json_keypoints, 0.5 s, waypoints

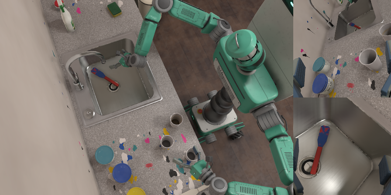R 617 -422 977, 46 -61 -65, -80 -60 -1, 116. L 496 278 1187, 30 -91 -28, -89 -17 -42, 116. Base. Camera 733 409 2503, -12 -32 -94, -93 36 0
{"right": {"points": [562.2, -348.3, 1054.9, 671.7, -381.0, 977.6, 562.4, -462.0, 976.9]}, "left": {"points": [460.0, 387.7, 1221.1, 435.9, 267.1, 1158.6, 557.0, 289.8, 1216.1]}, "base": [0.0, 0.0, 0.000]}

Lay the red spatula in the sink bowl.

{"right": {"points": [557.3, -348.2, 1066.9, 666.3, -381.7, 989.3, 556.7, -462.1, 989.1]}, "left": {"points": [460.4, 387.7, 1221.1, 436.3, 267.2, 1158.4, 557.5, 289.9, 1215.9]}, "base": [0.1, 0.0, 0.000]}
